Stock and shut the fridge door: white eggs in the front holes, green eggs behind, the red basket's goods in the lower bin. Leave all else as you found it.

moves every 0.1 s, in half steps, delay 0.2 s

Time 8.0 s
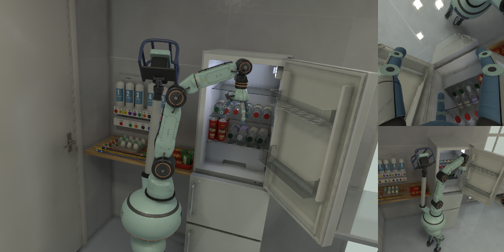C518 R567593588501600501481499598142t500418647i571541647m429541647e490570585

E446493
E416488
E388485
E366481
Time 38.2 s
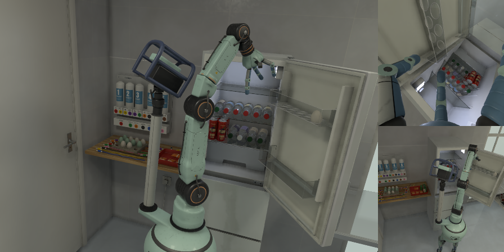C518 R584540578557574534420543542100t500446646i597556627m493504647e514570533

B492531573
B493529568
B493526562
B494523555
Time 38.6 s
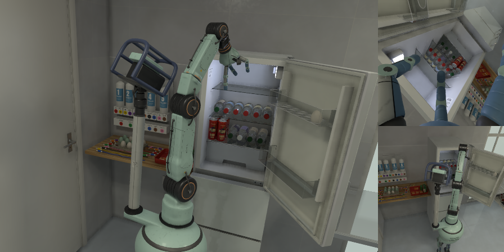C518 R557540598548574547412543522100t500446646i597556627m493504647e500570538

B495520546
B496516537
B498512528
B499508519
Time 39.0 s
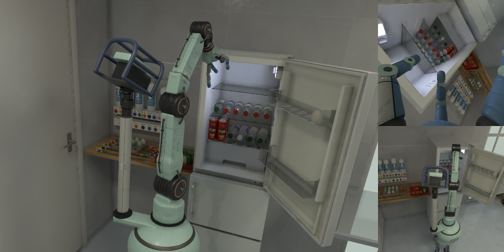C518 R536540607540574554410543507100t500446646i597556627m493504647e489570539

B500504509
B502503504
B509506506
B517513512
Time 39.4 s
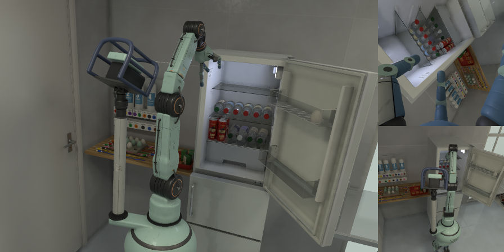C518 R528540610536574556410543502100t500446646i597556627m493504647e485570539

B524519517
B531525522
B536529526
B540532530
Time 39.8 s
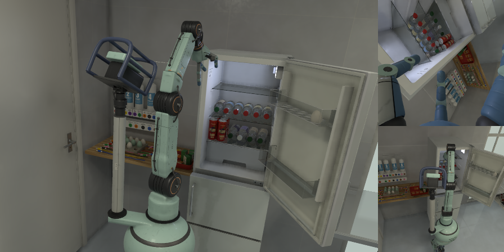C518 R522540618534574558409543499100t500446646i597556627m493504647e481570546

B543535533
B545537534
B546537534
B545537534
